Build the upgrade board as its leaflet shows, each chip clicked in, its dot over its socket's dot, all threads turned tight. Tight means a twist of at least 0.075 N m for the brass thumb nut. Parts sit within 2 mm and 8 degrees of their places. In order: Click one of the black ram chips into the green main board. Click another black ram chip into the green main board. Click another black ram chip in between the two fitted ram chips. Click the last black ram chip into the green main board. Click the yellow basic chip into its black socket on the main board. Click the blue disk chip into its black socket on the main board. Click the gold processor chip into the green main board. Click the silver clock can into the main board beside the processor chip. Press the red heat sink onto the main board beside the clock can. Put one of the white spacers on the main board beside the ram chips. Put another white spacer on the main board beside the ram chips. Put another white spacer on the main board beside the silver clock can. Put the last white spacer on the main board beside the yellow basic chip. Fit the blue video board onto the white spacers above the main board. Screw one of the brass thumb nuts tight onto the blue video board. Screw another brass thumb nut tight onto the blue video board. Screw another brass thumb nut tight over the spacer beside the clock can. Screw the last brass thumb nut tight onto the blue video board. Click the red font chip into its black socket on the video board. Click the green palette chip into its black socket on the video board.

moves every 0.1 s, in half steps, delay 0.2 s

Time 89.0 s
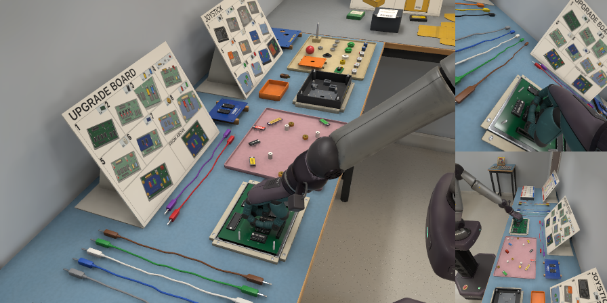C535 R514668424499600499408499540000t518540605i520550606m507545563r490543556l478542551e604556403

R503446544500486500500t500500499i499501499m500499503r500499502l500499501
R502444570500478500500t499489502i498513501m500498507r500499504l501499502
R502454590500472500500t499482500i497523501m499499507r500496507l501498507e517472609
R502462598500470500500t499483501i497521501m499499508r500498508l500498505e513480607
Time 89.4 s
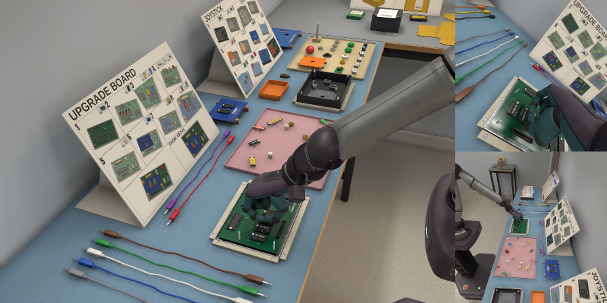C535 R514662428500600499407500536000t517540606i520551607m507545564r490543557l478541551e608552412

R500470598500468502500t500487501m500500506l500499503e508488596
R502478602500468502500t500494500m500500504l500500502e503494586
R501482606500466502500e497498574
R501486614500464502500r500500501e488504573
